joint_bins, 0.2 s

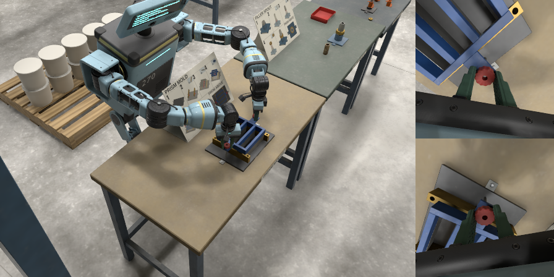R joints 102 8 -99 62 -88 80 102, 567 -43 946, 1 0 -100, -75 -67 0, 30. L joints 105 31 -102 75 -87 78 -102, 569 214 946, 0 0 -100, -57 82 -1, 31. Torso joints 485. Base. Camera 1205 -1086 2278, -40 56 -73, 81 59 1

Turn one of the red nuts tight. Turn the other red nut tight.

128 128 126 127 131 126 213 47 126 128 130 128 126 129 43 47 129 128 128 128
